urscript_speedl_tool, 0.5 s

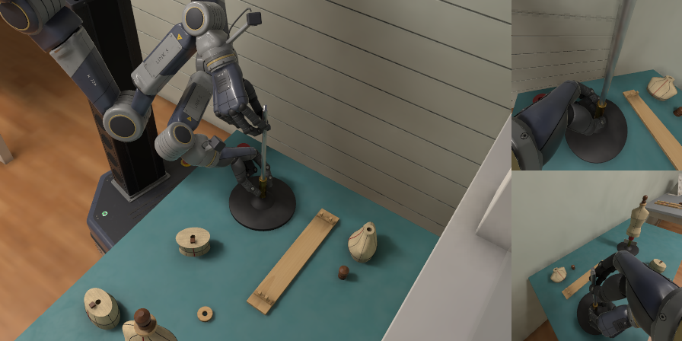R 19 718 728, 58 81 -9, -14 -1 -99, 3, tips 14 37 124, 24 55 125, 5 54 125, -10 43 56, -22 42 51. L 19 925 730, 51 74 -43, -64 0 -77, 18, tips 15 -30 124, 24 -63 126, 6 -63 125, -10 -40 66, -21 -39 59. Base. Camera 989, 1 77 64, 100 -1 0

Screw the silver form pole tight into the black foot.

speedl(in_tool([0.001, 0.000, 0.000, 0.08, 0.00, -0.10]), a=5) # right
rq_move(226) # right
set_thumb([-0.005, -0.021, 0.005]) # right
set_index([0.001, 0.013, 0.002]) # right
set_middle([0.000, 0.018, 0.004]) # right
set_ring([0.000, 0.000, 0.000]) # right
set_little([0.000, 0.000, 0.000]) # right
speedl(in_tool([0.000, -0.002, 0.003, -0.12, 0.00, 0.13]), a=5) # left
rq_move(255) # left
set_thumb([0.001, -0.019, -0.005]) # left
set_index([-0.002, 0.010, -0.003]) # left
set_middle([0.000, 0.008, -0.003]) # left
set_ring([0.000, 0.000, -0.004]) # left
set_little([0.001, 0.000, -0.004]) # left
set_base([0.000, 0.000, 0.000])
